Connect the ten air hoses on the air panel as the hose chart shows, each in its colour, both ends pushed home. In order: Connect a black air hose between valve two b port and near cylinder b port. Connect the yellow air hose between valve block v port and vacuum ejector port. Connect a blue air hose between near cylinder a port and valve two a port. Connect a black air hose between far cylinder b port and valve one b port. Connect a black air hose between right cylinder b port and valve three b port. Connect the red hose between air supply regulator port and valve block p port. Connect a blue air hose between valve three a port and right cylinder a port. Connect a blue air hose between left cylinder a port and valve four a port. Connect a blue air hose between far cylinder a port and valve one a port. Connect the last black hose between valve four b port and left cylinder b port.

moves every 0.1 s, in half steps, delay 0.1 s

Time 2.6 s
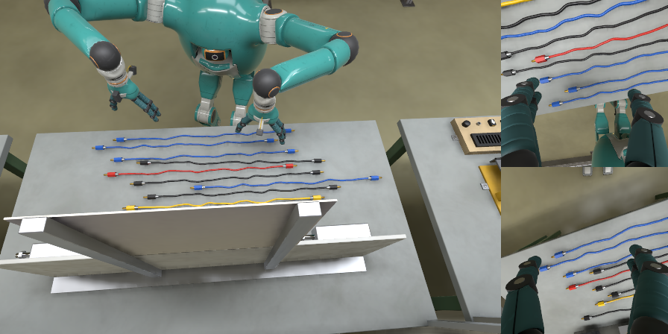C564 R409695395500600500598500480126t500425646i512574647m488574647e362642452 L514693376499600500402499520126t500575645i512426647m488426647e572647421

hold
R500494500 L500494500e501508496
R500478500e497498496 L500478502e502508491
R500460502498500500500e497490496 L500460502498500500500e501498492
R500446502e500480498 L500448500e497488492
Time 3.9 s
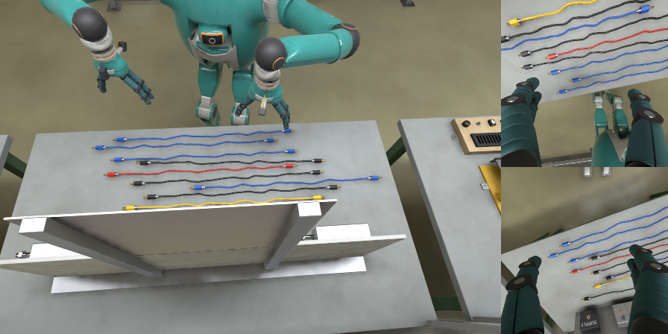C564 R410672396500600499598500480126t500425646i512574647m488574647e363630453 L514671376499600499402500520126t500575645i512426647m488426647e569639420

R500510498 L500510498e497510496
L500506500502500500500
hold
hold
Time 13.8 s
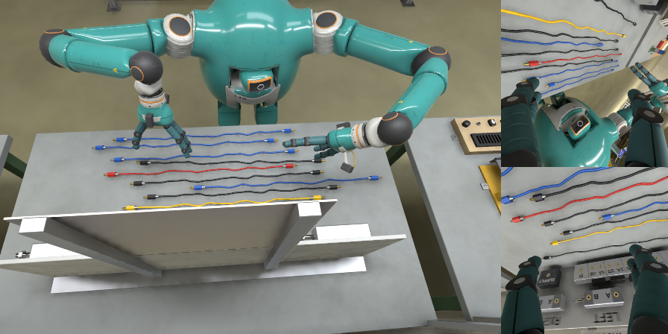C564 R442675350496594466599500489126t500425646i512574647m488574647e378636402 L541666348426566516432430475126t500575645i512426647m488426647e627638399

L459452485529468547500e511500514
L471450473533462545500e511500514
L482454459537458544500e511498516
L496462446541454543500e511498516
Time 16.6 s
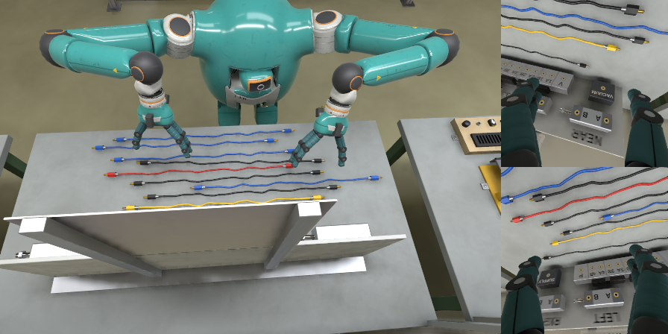C564 R442675350496594466599500490126t500425646i512574647m488574647e378636401 L554674343489586451597520512126t500575645i512426647m488426647e628629404

L521504545516490487500e495496497
L519502537514492487500
L516502532512494488500
L515500528510494490500
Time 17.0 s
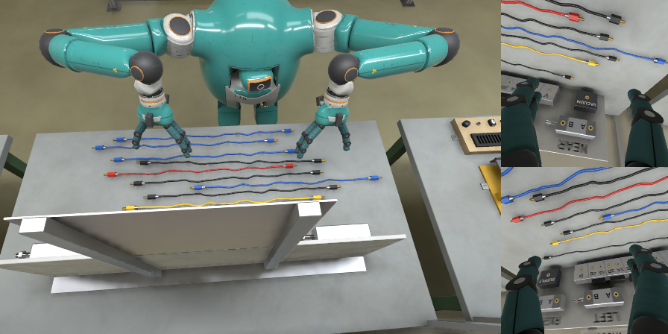C564 R442675350496594466599500489126t500425646i512574647m488574647e378636402 L559675353501592461598508520126t500575645i512426647m488426647e627628404

L512500522509496492500
L509498515505498495500
L503500508504498497500
hold
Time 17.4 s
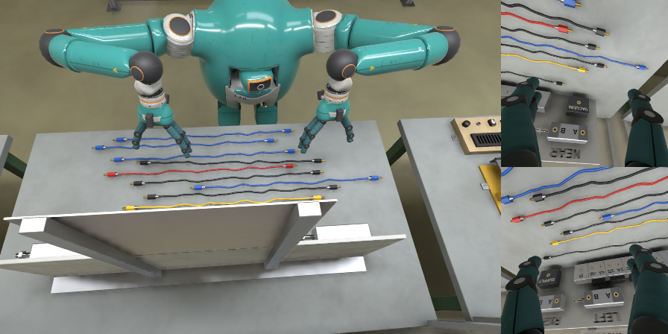C564 R442675350496594466599500490126t500425646i512574647m488574647e378636402 L562675358507594466597501524126t500575645i512426647m488426647e627627404

L500500500
hold
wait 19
R497502496500502500500t500502500i500498500m500498500 L500502498t500497500i500503500m500503500
R493504493500504500500t500511500i500489500m500489500 L497504494t500489500i500511500m500511500
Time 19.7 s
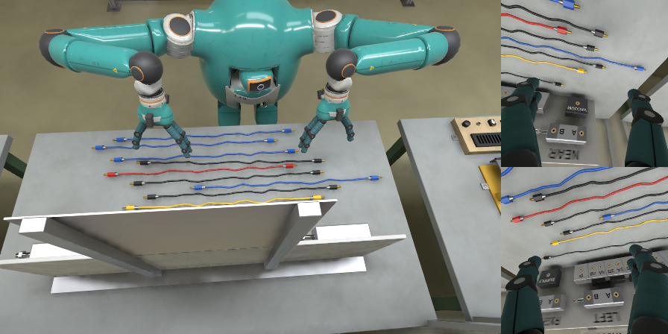C564 R442675350496594466599500489126t500425646i512574647m488574647e378636402 L562675359508594467597500524126t500575645i512426647m488426647e627627404

R488506488500510500500t500512500i500488500m500488500 L492506489498502500500t500488500i500512500m500512500
R480508481500514500500t500510499i500489499m500489499 L489510486498504502500t500490500i500511500m500511500
R473514475500520500500t500507499i500490499m500490499 L486514480500504502500t500493500i500511500m500511500
R466516470500524500500t500506500i500489500m500489500 L483518475500504502500t500494500i500511500m500511500
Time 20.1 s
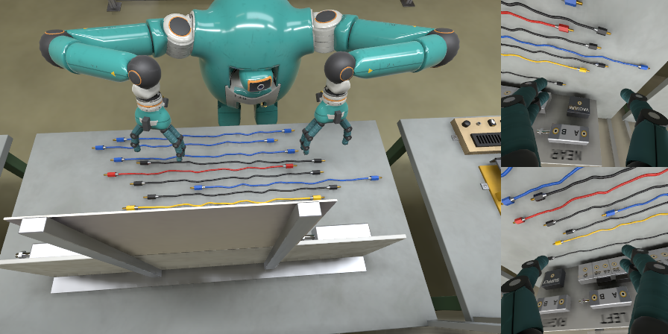C564 R439676348494594466599500483107t500437646i512561647m488561647e378637402 L560677357507594466597501523107t500563646i512439647m488439647e626628402

R463518464500526500500t500506500i500488500m500488500 L478522469499506504500t500494500i500511500m500511500
R460520461500530500500t500506500i500487498m500487498 L475526466499508504500t500494500i500511499m500511499
R458520459500530500500t500508500i500488493m500488493 L472528460499508504500t500493499i500511494m500511494
R456520459500530500500t500508500i500487487m500487487 L470530459499508506500t500492499i500512489m500512489
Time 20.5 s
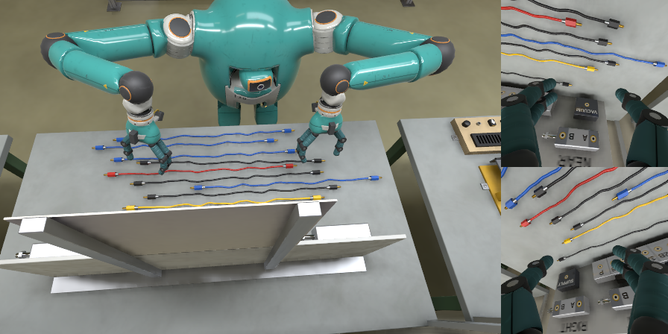C564 R431680340487594469593500463085t500445646i512547646m488547646e378639401 L556681350503594466598503519086t500555646i512452647m488452647e623631397

R458520459498530500500t500509499i500488487m500488487 L468530457499508506500t500491499i500509489m500509489
R458520459498530500500t500509495i500489491m500489491 L468532457497508507500t500491495i500504493m500504493
R456522459500530500500t500510491i500490496m500490496 L468532459497508507500t500491492i500503495m500503495
R458524461500530500500t500510488i500491499m500491499 L468532459499508506500t500490488
